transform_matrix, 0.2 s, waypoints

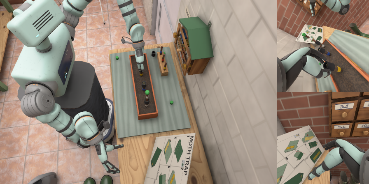R 430 -412 1044, 75 -2 -66, -4 -100 -2, 81, tips 13 -10 103, 18 89 104, 3 90 105. L 470 92 966, 13 -3 -99, -26 96 -6, 30, tips 13 -18 104, 20 -60 105, 6 -61 105. Base. Camera 531 -505 1857, -6 44 -90, 99 10 -2
right matrix: 0.662 -0.040 0.748 0.430 -0.043 -0.999 -0.016 -0.412 0.748 -0.021 -0.663 1.044; gripper: 0.081; thumb: 0.013 -0.010 0.103; index: 0.018 0.089 0.104; middle: 0.003 0.090 0.105
left matrix: -0.958 -0.255 0.131 0.470 -0.261 0.965 -0.030 0.092 -0.118 -0.063 -0.991 0.966; gripper: 0.030; thumb: 0.013 -0.018 0.104; index: 0.020 -0.060 0.105; middle: 0.006 -0.061 0.105
base: 0.000 0.000 0.000

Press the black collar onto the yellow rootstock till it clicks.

right matrix: 0.662 -0.040 0.748 0.429 -0.044 -0.999 -0.015 -0.413 0.748 -0.023 -0.663 1.044
left matrix: -0.965 -0.260 0.038 0.467 -0.260 0.965 -0.013 0.101 -0.034 -0.022 -0.999 0.975; gripper: 0.029; index: 0.021 -0.061 0.105; middle: 0.005 -0.061 0.105
